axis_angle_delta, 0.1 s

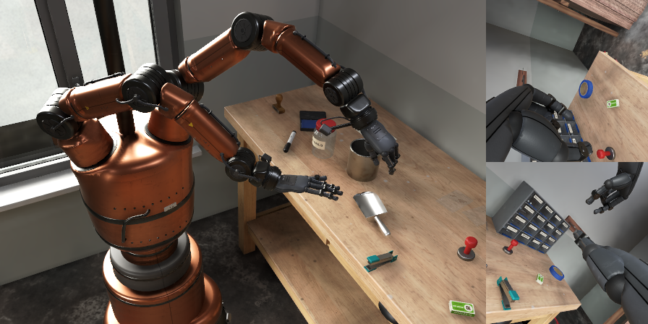R 521 355 1096, 28 48 -83, 63 56 53, 24, tips 47 87 63, 22 118 84, 4 129 86, -15 121 82. L 613 482 1233, 6 34 -94, -99 -9 -9, 22, tips 12 -15 105, 13 -63 105, 5 -37 62, -8 -34 56. Camera 1251 -197 1922, -71 34 -61, 43 90 0

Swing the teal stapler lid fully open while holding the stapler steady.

right position: -0.3 2.1 -0.7; rotation: -0.90 -0.44 0.00 4.5; gripper: 2.4; index: 0.0 0.2 -0.2; middle: 0.0 0.1 0.0; ring: 0.0 0.0 0.0
left position: 1.2 0.1 -0.9; rotation: 0.61 0.64 -0.46 7.5; thumb: 0.0 0.0 0.0; index: 0.0 0.0 0.0; middle: 0.0 0.0 0.0; ring: 0.0 0.0 0.1
